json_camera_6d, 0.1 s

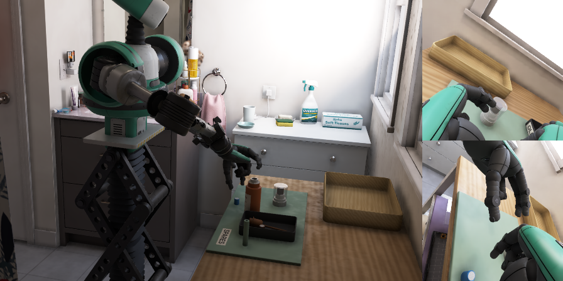R 89 151 1703, 11 98 13, 69 -17 71, 28, tips 15 17 124, 15 76 126, 6 44 74, -10 40 66, -21 39 60. L 127 89 1773, 16 57 -80, -98 1 -18, 76, tips 15 -1 124, 24 -92 126, 7 -93 125, -10 -40 66, -22 -40 59. Base. Camera 1529, 4 -96 -27
{"right": {"position": [0.089, 0.151, 1.703], "rotation": [-0.718, -0.012, 0.696, 0.687, -0.172, 0.706], "gripper": 0.028, "thumb": [0.015, 0.017, 0.124], "index": [0.015, 0.076, 0.126], "middle": [0.006, 0.044, 0.074], "ring": [-0.010, 0.040, 0.066], "little": [-0.021, 0.039, 0.060]}, "left": {"position": [0.127, 0.089, 1.773], "rotation": [0.094, -0.818, -0.567, -0.983, 0.014, -0.183], "gripper": 0.076, "thumb": [0.015, -0.001, 0.124], "index": [0.024, -0.092, 0.126], "middle": [0.007, -0.093, 0.125], "ring": [-0.010, -0.040, 0.066], "little": [-0.022, -0.040, 0.059]}, "base": [0.000, 0.000, 0.000]}

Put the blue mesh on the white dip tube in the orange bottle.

{"right": {"position": [0.089, 0.155, 1.704], "rotation": [-0.718, -0.011, 0.696, 0.687, -0.173, 0.706], "gripper": 0.026, "thumb": [0.015, 0.020, 0.124], "index": [0.015, 0.073, 0.126], "middle": [0.007, 0.043, 0.075], "ring": [-0.010, 0.040, 0.065], "little": [-0.021, 0.039, 0.060]}, "left": {"position": [0.127, 0.090, 1.773], "rotation": [0.094, -0.818, -0.567, -0.983, 0.014, -0.184], "gripper": 0.077, "thumb": [0.015, -0.002, 0.124], "index": [0.024, -0.093, 0.125], "middle": [0.007, -0.093, 0.125], "ring": [-0.010, -0.040, 0.066], "little": [-0.022, -0.040, 0.059]}, "base": [0.000, 0.000, 0.000]}
